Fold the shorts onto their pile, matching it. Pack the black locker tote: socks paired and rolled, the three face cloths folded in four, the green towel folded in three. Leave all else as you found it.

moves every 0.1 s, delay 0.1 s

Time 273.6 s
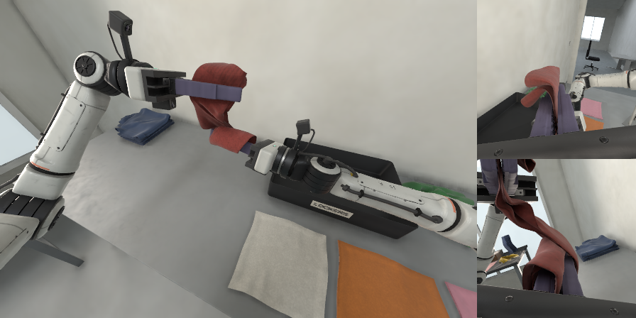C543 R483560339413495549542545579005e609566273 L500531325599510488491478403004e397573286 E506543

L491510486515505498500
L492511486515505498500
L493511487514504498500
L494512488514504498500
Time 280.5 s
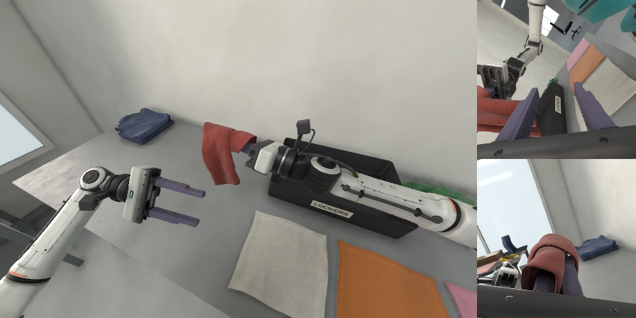C543 R483560339413495549542546579005e609567273 L477588300597511478477575438059e394600244 E506543

hold
hold
hold
hold
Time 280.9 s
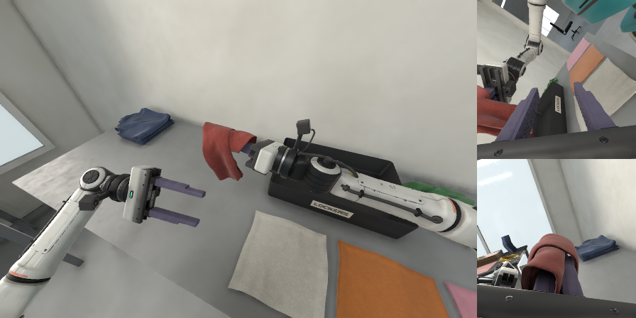C543 R483560339413495549542546579005e609567273 L477588300597511478477575438059e394600244 E506543

hold
hold
hold
hold
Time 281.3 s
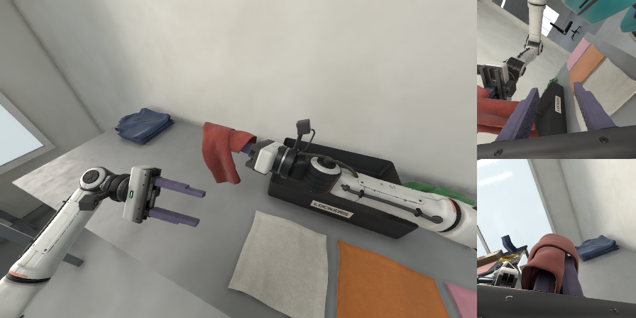C543 R483560339413495549542546579005e609567273 L477588300597511478478575438059e394600244 E506543

hold
hold
hold
hold
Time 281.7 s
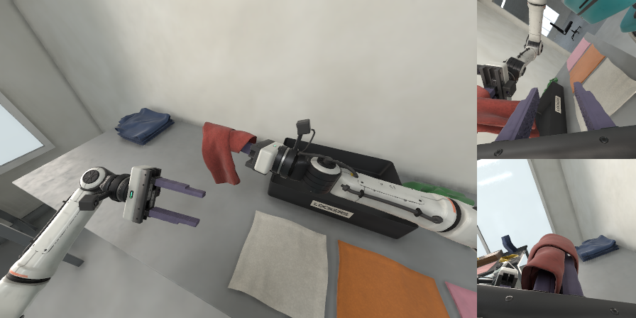C543 R483560339413495549542546579005e609567273 L477588300597511478478575438059e394600244 E506543

hold
hold
hold
hold
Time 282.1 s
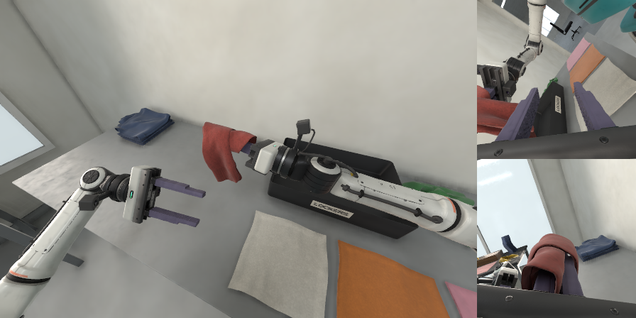C543 R483560339413495549542546579005e609567273 L477588300597511478478575438059e394600244 E506543

hold
hold
hold
hold
